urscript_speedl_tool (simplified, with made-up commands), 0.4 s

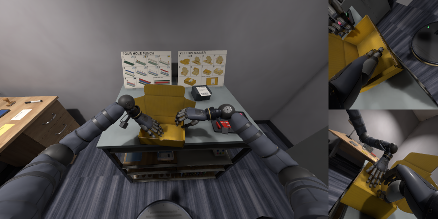R 85 455 356, -57 82 5, -82 -57 7, 21, tips 15 29 124, 21 66 125, 4 66 125, -13 66 121, -27 69 109. L -117 534 361, -24 97 3, -97 -25 5, 29, tips 56 -104 74, 27 -143 97, 5 -154 101, -17 -145 97, -40 -123 85. Base. Head -2 44. Camera 1410, 0 69 72, 100 0 0

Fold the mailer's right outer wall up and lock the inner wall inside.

right: speedl(in_tool([0.001, -0.020, 0.031, -0.01, -0.01, 0.00]), a=5)
right: rq_move(186)
right: set_thumb([-0.002, -0.010, 0.001])
right: set_index([0.000, 0.000, 0.000])
right: set_middle([0.000, 0.000, 0.000])
right: set_ring([0.000, 0.000, 0.000])
right: set_little([0.000, 0.000, 0.000])
left: speedl(in_tool([0.000, 0.000, 0.000, 0.00, 0.00, 0.00]), a=5)
left: rq_move(217)
left: set_thumb([0.000, 0.000, 0.000])
left: set_index([0.000, 0.000, 0.000])
left: set_middle([-0.002, 0.002, 0.003])
left: set_ring([0.000, 0.000, 0.000])
left: set_little([0.000, 0.000, 0.000])
set_base([0.000, 0.000, 0.000])
set_head([0.00, 0.00])
